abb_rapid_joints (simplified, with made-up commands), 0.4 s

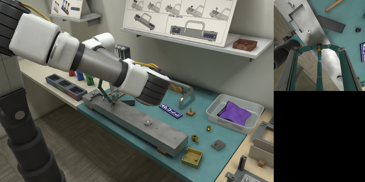R joints 49 37 -78 127 56 -98 148, 402 -67 93, 0 0 -100, 45 -89 0, 13, tips 0 -13 199, 11 6 200, -11 7 200. Torso joints 452. Base. Camera -146 -763 672, 61 59 -52, 66 -75 -8
MoveAbsJ [49.3,37.0,-77.9,127.5,55.9,-98.0,147.9], v10, fine, tool0;
g_MoveTo 12.6;
Set_thumb [0.0,-13.0,199.5];
Set_index [10.7,6.2,199.6];
Set_middle [-10.7,6.9,199.7];
Set_torso [452.2];
Set_base [0.0,0.0,0.0];

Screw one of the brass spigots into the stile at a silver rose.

MoveAbsJ [49.4,36.9,-77.8,127.4,55.9,-98.0,147.9], v10, fine, tool0;
g_MoveTo 22.0;
Set_thumb [0.0,-18.2,199.4];
Set_index [15.5,8.9,199.0];
Set_middle [-15.9,9.8,198.5];
